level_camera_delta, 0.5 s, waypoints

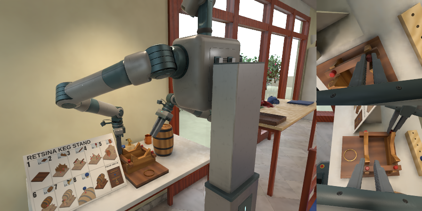R -42 417 1059, -51 82 -27, -48 0 88, 25. L -260 522 1044, 1 100 0, -35 0 94, 14. Base. Camera 636, -1 21 98, 100 3 0

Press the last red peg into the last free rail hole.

R500500500500500500500 L500517500500500500486 B500500500
